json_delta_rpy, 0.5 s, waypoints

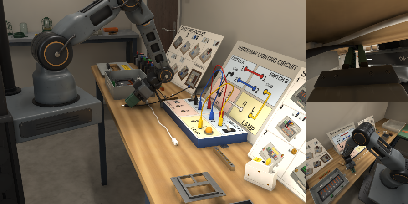R 379 46 22, -63 38 -68, -52 -85 1, 11. Base. Camera -266 -1045 492, 54 77 -35, 82 -57 1

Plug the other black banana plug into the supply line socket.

{"arm": {"position": {"x": 17.6, "y": -26.7, "z": 30.6}, "rotation": {"roll": -10.0, "pitch": -15.6, "yaw": -3.7}, "grip": 0.00}}
